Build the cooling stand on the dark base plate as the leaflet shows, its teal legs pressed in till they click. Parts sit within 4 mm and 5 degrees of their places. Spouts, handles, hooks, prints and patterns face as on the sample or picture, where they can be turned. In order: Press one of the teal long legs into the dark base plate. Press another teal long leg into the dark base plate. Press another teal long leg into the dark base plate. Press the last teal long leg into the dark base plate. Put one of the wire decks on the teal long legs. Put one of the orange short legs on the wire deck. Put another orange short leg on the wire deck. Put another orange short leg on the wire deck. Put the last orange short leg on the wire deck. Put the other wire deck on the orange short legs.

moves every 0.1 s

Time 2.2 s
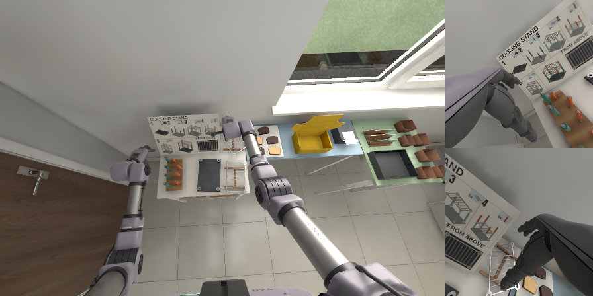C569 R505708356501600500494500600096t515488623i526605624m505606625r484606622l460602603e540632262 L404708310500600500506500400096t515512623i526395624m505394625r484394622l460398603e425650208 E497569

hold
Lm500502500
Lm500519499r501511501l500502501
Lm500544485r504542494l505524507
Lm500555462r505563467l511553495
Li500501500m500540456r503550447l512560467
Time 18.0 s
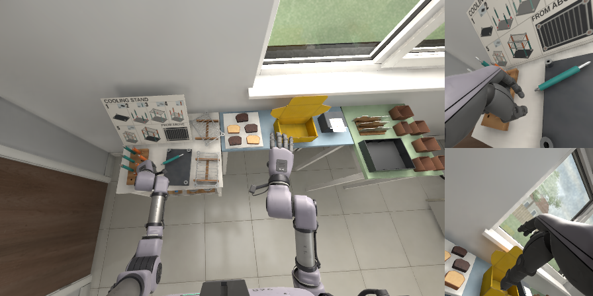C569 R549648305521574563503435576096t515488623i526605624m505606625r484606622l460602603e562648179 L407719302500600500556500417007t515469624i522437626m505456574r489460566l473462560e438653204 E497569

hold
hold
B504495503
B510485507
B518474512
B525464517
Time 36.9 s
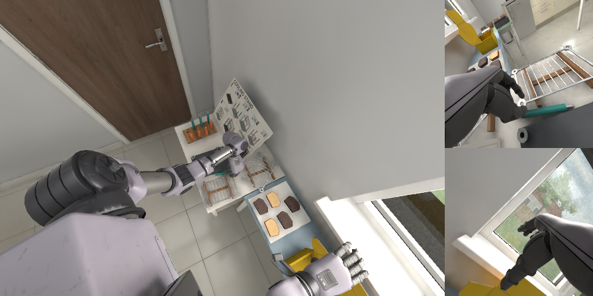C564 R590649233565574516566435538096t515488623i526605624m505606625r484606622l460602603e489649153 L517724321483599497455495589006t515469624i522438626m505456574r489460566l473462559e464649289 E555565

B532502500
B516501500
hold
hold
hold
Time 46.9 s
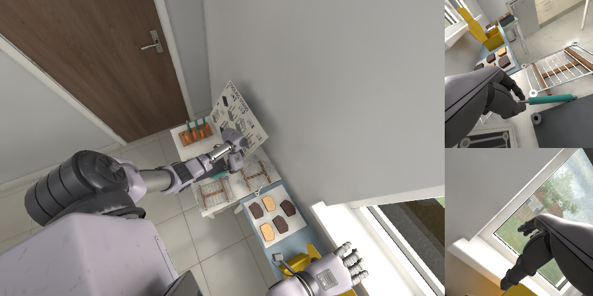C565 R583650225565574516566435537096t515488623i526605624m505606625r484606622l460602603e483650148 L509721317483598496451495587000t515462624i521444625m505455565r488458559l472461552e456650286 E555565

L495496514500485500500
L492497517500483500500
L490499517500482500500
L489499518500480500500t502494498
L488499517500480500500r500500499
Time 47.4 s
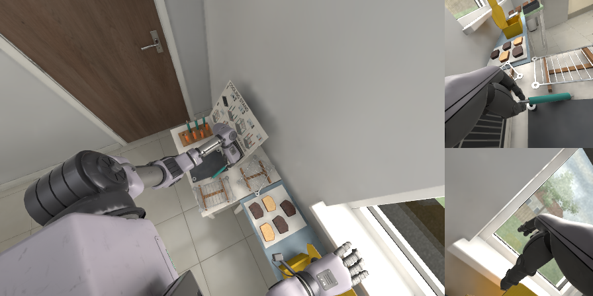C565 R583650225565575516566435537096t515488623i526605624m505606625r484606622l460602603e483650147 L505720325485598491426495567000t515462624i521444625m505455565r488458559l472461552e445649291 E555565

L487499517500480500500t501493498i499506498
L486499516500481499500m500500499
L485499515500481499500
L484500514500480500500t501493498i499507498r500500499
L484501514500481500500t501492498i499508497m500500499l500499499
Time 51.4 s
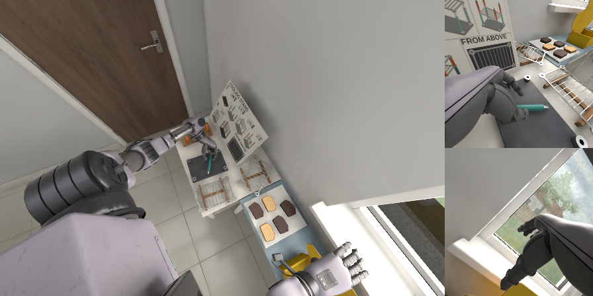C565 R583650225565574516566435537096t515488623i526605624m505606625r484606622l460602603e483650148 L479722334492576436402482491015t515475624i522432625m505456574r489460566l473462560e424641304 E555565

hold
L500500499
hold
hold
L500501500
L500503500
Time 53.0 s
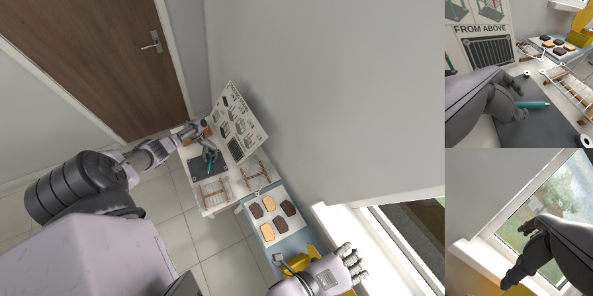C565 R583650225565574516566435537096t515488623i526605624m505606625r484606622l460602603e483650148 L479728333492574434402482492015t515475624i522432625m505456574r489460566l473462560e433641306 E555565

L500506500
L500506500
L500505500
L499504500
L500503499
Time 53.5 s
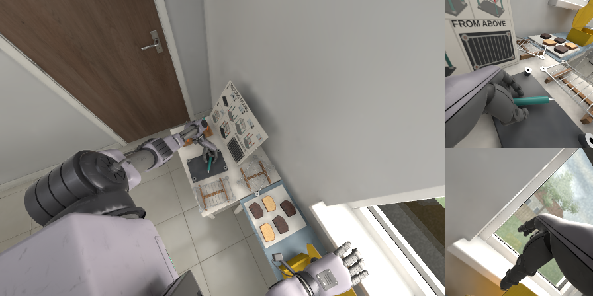C565 R583650225565574516566435537096t515488623i526605624m505606625r484606622l460602603e483650148 L479731334492575434402482492015t515475624i522432625m505456574r489460566l473462560e437641307 E555565

hold
hold
hold
hold
L499500499504500500500i500499501
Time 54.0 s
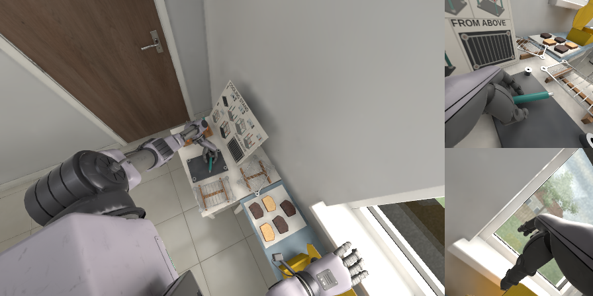C565 R583650225565574516566435537096t515488623i526605624m505606625r484606622l460602603e483650148 L479731334492575434402482492015t515475624i522433625m505456574r489460566l473462560e437641307 E555565

L499499499508500499500
L498499498509500499500
L499499498508499499500
L500500498
Li500499500
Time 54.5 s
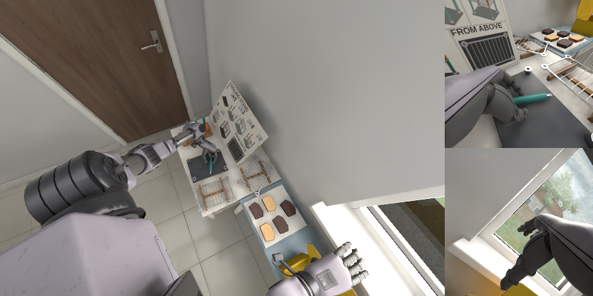C565 R583650225565575516566435537096t515488623i526605624m505606625r484606622l460602603e483650148 L479730333493583444402485489015t515475624i522433626m505456574r489460566l473462560e426643301 E555565

hold
hold
hold
hold
L501500500500498500500t500499500i500501500
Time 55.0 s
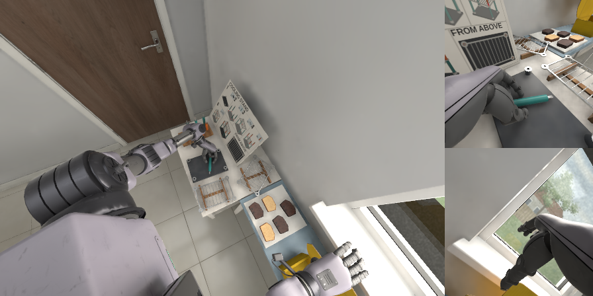C565 R583650225565574516566435537096t515488623i526605624m505606625r484606622l460602603e483650148 L479730333494583444402485489015t515475624i522433626m505456574r489460566l473462560e426643301 E555565

L503500499500495500500t500495500i499505500
hold
Lt500495500i499506500
L501499500t500496500i499506500
Lt500496500i499506500
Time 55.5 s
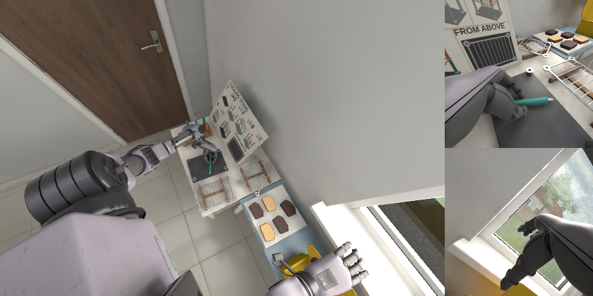C565 R583650225565574516566435537096t515488623i526605624m505606625r484606622l460602603e483650148 L480730333496583444402485484006t515469624i522440626m505456574r489460566l473462560e424643300 E555565

Lt500496500i499506500
L500499500t501496499i500505498
L500492500t501488496i499512494m500500497r500500498l500500498
L499484500t502480493i498519491r500500497
L499477501t503479492i498520491m500500497l500500497
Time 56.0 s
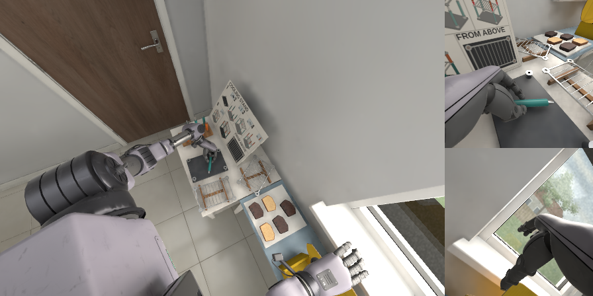C565 R583650225565574516566435537096t515488623i526605624m505606625r484606622l460602603e483650148 L480727333496583444402485484001t513467624i521444625m505456572r489460564l473462558e421642300 E555565

L500474500t504479492m500500497r500500497
L501474499t506479492m500500497r500500497l500500498
L500479499t507480493m500500497l500500498
L500488500i498520491m500500497r500500497l500500498
hold
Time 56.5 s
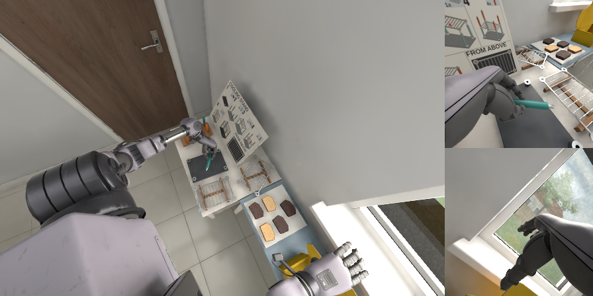C565 R583650225565575516566435537096t515488623i526605624m505606625r484606622l460602603e483650147 L480716333496583444402485484001t512466624i521444625m505456568r489460560l473462555e412638301 E555565

Lm500500497r500499497l500499498
hold
L500499500501500500500t507480493m500500497l500499498
L502494499504501498500m500499498r500499499l500499498
L504489497507503496500
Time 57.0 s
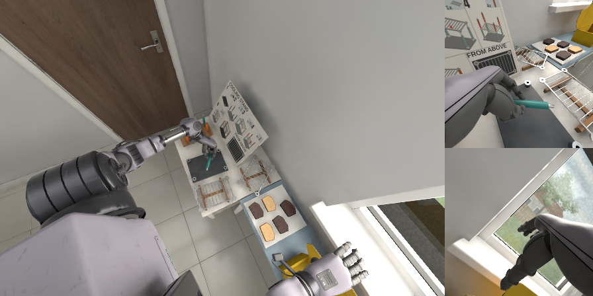C565 R583650225565574516566435537096t515488623i526605624m505606625r484606622l460602603e483650148 L480715333496584446402486485001t512466624i521444625m505456564r488459557l473461552e410638301 E555565

L506489495510506493500
L507493494513507491500t507480492r500499499l500499499
L508496493515508491500
L508497492515508491500
L509497493515508490500
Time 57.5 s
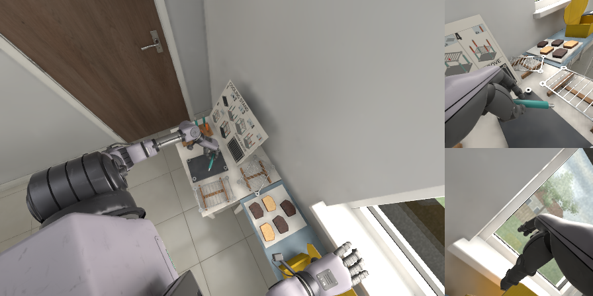C565 R583650225565574516566435537096t515488623i526605624m505606625r484606622l460602603e483650148 L484711330504594468400503496001t513466624i521444625m505455563r488457555l472460550e403637297 E555565

L509497493515508490500
L508498493515508491500
L508498493515508491500
L508498493515508490500
L508498493515508490500t507480493i498521490
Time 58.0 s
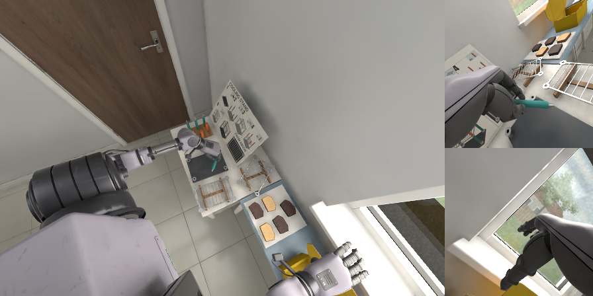C565 R583650225565574516566435537096t515488623i526605624m505606625r484606622l460602603e483650148 L489710328518598493403519514001t513466623i521444625m505455563r488457555l472460550e399637290 E555565

L508498494515508491500
L508498494515508491500
L508498493515508490500
L507499493514508491500
L508499494515508491500
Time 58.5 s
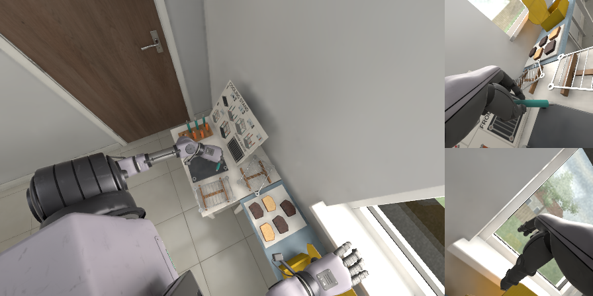C565 R583650225565574516566435537096t515488623i526605624m505606625r484606622l460602603e483650148 L494709325535592516411528535001t514466624i521444625m505455563r488457555l472460550e396638285 E555565

L509498494515508490500
L508499494515508490500
L507500494515508491500
L507499494515508491500
L507499494514507491500
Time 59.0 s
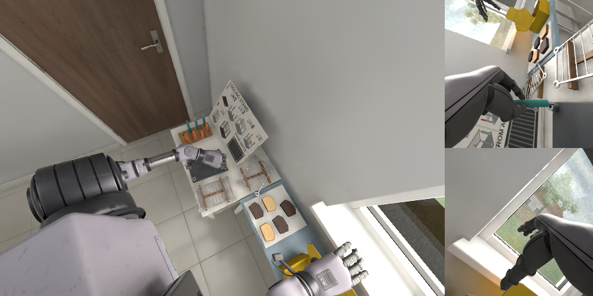C565 R583650225565574516566435537096t515488623i526605624m505606625r484606622l460602603e483650148 L499708323554577534422530556001t514466624i521444625m505455563r488457555l472460550e396639281 E555565

L506499496512506493500
L505500497508505495500
L503500499504503497500
hold
hold
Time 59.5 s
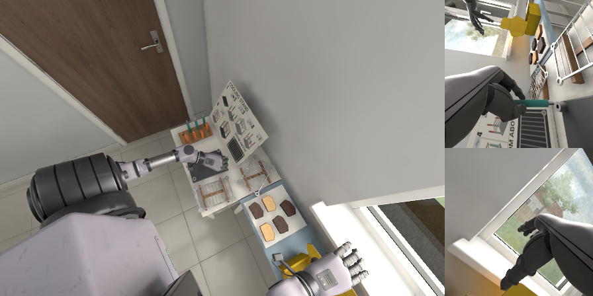C565 R583650225565574516566435537096t515488623i526605624m505606625r484606622l460602603e483650148 L502707322562568539429528564001t514466624i521444625m505455563r488457555l472460550e397639281 E555565

hold
L501503499505500503500
L501506499509500505500
L501505498507500504500
hold
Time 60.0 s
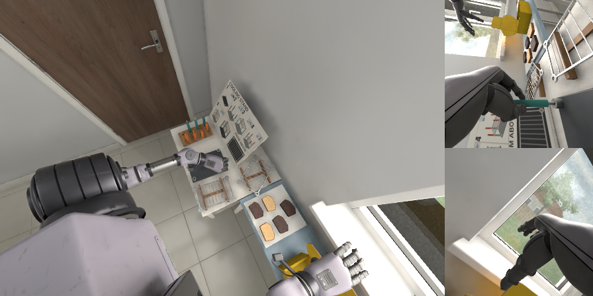C565 R583650225565574516566435537096t515488623i526605624m505606625r484606622l460602603e483650148 L502709321559567545428519567001t514466624i521444625m505455563r488457555l472460550e398641277 E555565

hold
hold
L500500500
L500502500
L500504501
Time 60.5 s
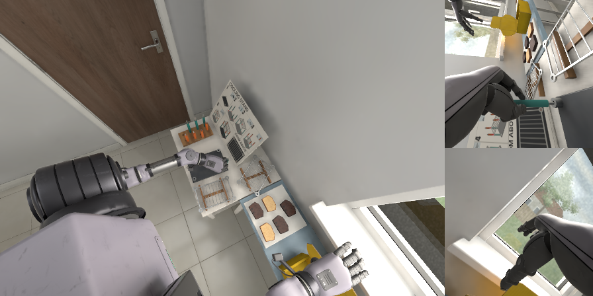C565 R583650225565574516566435537096t515488623i526605624m505606625r484606622l460602603e483650148 L502710322559567545428519566001t514466624i521444625m505455563r488457555l472460550e398642276 E555565

L500504500t507479492
L500504500
L500505500
L499506500
L499500499
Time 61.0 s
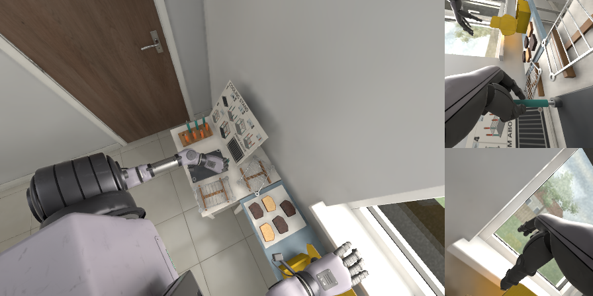C565 R583650225565574516566435537096t515488623i526605624m505606625r484606622l460602603e483650147 L502711322559567545428519567001t514466624i521444625m505455563r488457555l472460550e399642276 E555565

L498499499
hold
hold
hold
hold
L499500500
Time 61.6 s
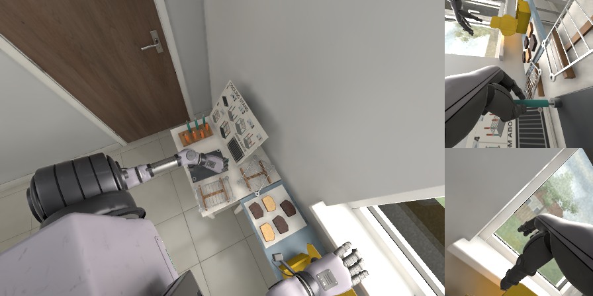C565 R583650225565574516566435537096t515488623i526605624m505606625r484606622l460602603e483650148 L502710322559567545428519567001t514466624i521444625m505455563r488457555l472460550e399642276 E555565

L499499500
L500498500
L502498500
L503499500
L502501500
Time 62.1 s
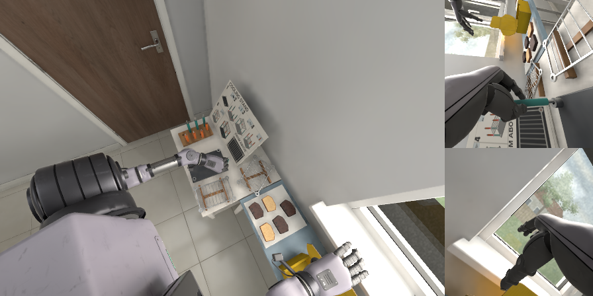C565 R583650225565574516566435537096t515488623i526605624m505606625r484606622l460602603e483650148 L502710322559567545428519567002t516466624i521444625m505455563r488457555l472460550e399642276 E555565

L501503500
L500504500
L500506499
L499508499
L499500499
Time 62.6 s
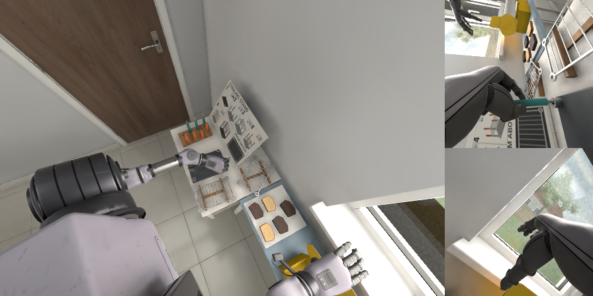C565 R583650225565574516566435537096t515488623i526605624m505606625r484606622l460602603e483650147 L503711322559567545428519567001t514466624i521444625m505455563r488457555l472460550e400643276 E555565

L498499499
hold
hold
hold
hold
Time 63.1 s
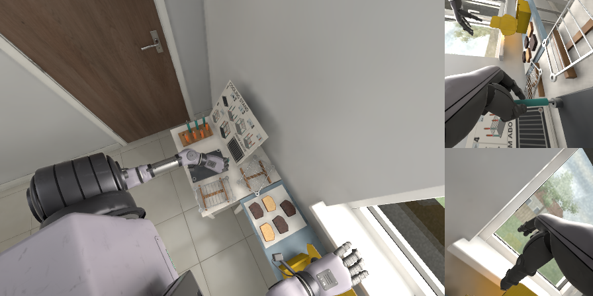C565 R583650225565574516566435537096t515488623i526605624m505606625r484606622l460602603e483650148 L503710322559567545428519567001t515466624i521444625m505455563r488457555l472460550e399642276 E555565

L499499500
L499498500
L500498501
hold
L500499501
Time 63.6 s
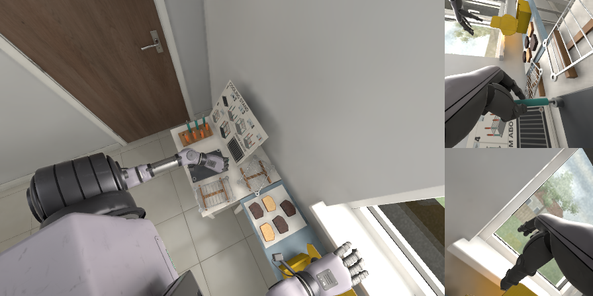C565 R583650225565574516566435537096t515488623i526605624m505606625r484606622l460602603e483650148 L503709322559567545428519567002t516466624i521444625m505455563r488457555l472460550e399642276 E555565

hold
Lt504479492
hold
hold
L500500502
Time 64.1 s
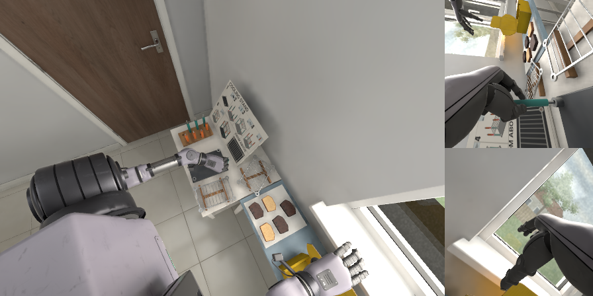C565 R583650225565574516566435537096t515488623i526605624m505606625r484606622l460602603e483650148 L502709322559567545428519567001t515466624i521444625m505455563r488457555l472460550e399642277 E555565

L499500503
L499501502
L500503500
L501504500
L500505500
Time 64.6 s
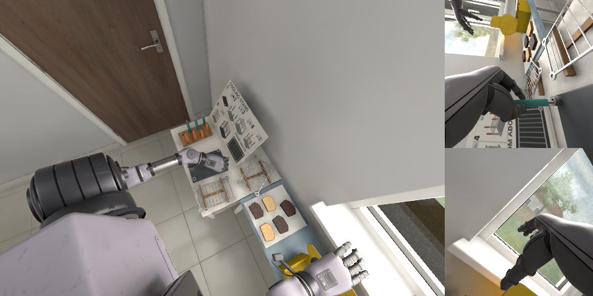C565 R583650225565574516566435537096t515488623i526605624m505606625r484606622l460602603e483650148 L502710323559567545428519567001t514466624i521444625m505455563r488457555l472460550e399642277 E555565

L499507500
L499500500
hold
hold
hold
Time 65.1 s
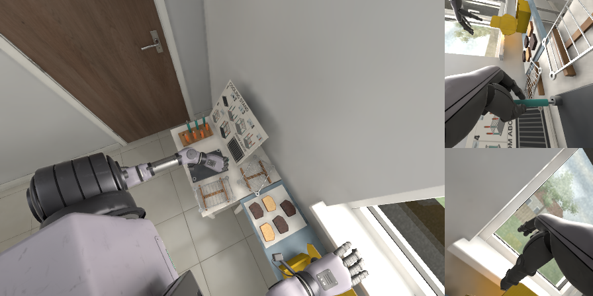C565 R583650225565574516566435537096t515488623i526605624m505606625r484606622l460602603e483650148 L502710323559567545428519567001t514466624i521444625m505455563r488457555l472460550e399642277 E555565

hold
hold
L499498499
L499497499
L499497499501500497500
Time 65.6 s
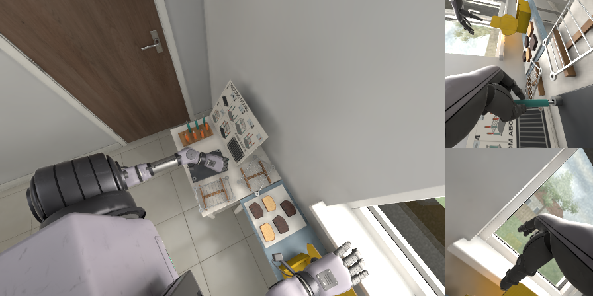C565 R583650225565574516566435537096t515488623i526605624m505606625r484606622l460602603e483650148 L502709323559567545428519567001t514466624i521444625m505455563r488457555l472460550e399642277 E555565

L498499499501500495500
L497501499501500494500
L497501499502500494500
hold
hold
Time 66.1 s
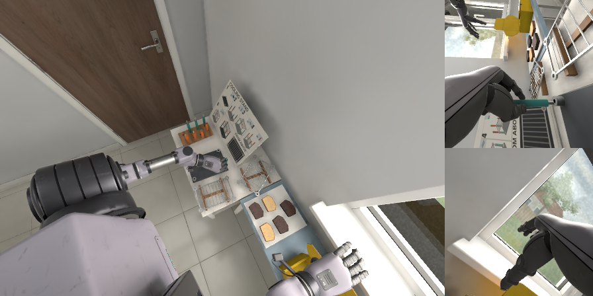C565 R583650225565574516566435537096t515488623i526605624m505606625r484606622l460602603e483650148 L501709322564560547429523567001t514466624i521444625m505455563r488457555l472460550e397640280 E555565

hold
L501500499
L501501497
hold
hold
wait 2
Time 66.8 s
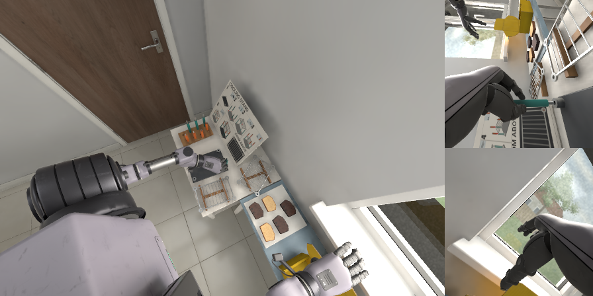C565 R583650225565574516566435537096t515488623i526605624m505606625r484606622l460602603e483650148 L501710321565560547430523567001t514466624i521444625m505455563r488457555l472460550e397640279 E555565

L500501500
L500503500
L500504500
L500505500
L500505500
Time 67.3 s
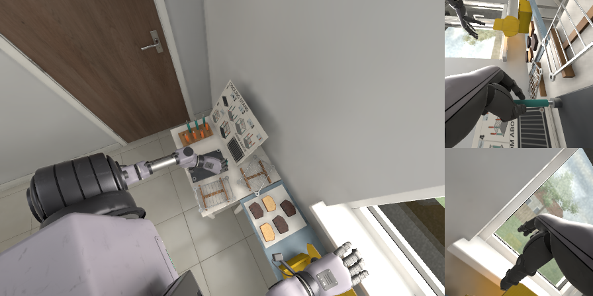C565 R583650225565574516566435537096t515488623i526605624m505606625r484606622l460602603e483650148 L501712321565560547430523567001t514466624i521444625m505455563r488457555l472460550e398641279 E555565

L500504500
L500502500
Lt506480493
hold
hold
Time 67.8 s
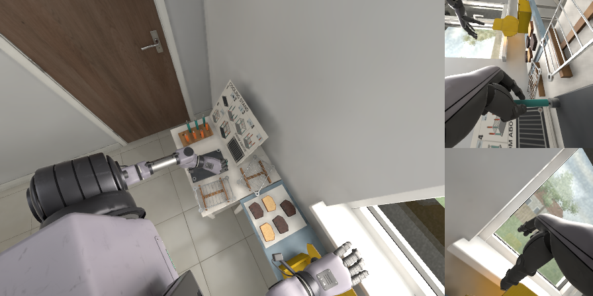C565 R583650225565574516566435537096t515488623i526605624m505606625r484606622l460602603e483650148 L501712321565560547430524567002t515466624i521444625m505455563r488457555l472460550e399641279 E555565

L500501500
L500504500
L500504500
L500502500
L500501500
hold
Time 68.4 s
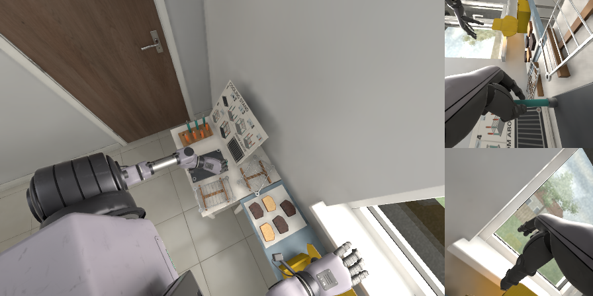C565 R583650225565574516566435537096t515488623i526605624m505606625r484606622l460602603e483650148 L501714321565560547430523567002t515466624i521444625m505455563r488457555l472460550e399642279 E555565

hold
Lt504487496i499513495
Lt501498499i500502499
Lt500501500i500499500
hold
Lt500501500i500499500
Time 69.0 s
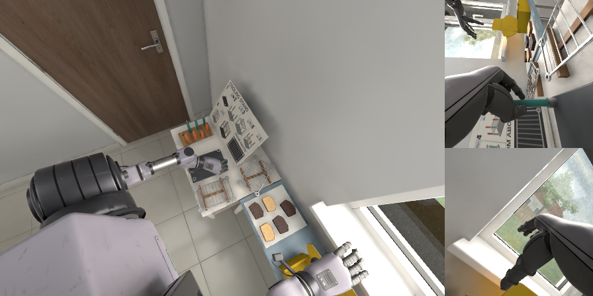C565 R583650225565574516566435537096t515488623i526605624m505606625r484606622l460602603e483650148 L501714321565561547430523567005t514468624i521442626m505455563r488457555l472460550e399642279 E555565

hold
Lt501504500i501496500
Lt501507500i501492500m500501504r500502504l500501504
Lt501509500i501490500m500500506r500503506l501503505
Lt500505500m500500506r500502508l501502506
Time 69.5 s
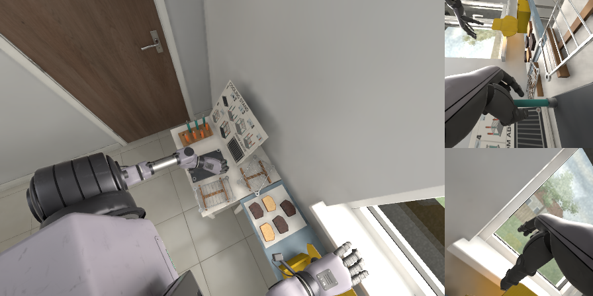C565 R583650225565574516566435537096t515488623i526605624m505606625r484606622l460602603e483650148 L501714321565561547430523567017t515476624i522433626m505456568r489460560l473462555e400642278 E555565

Lm500500506l500501505
Lm500501505r500500504
L498499498l500500502
L491496494r500500502
L486493490m500500501l500500501
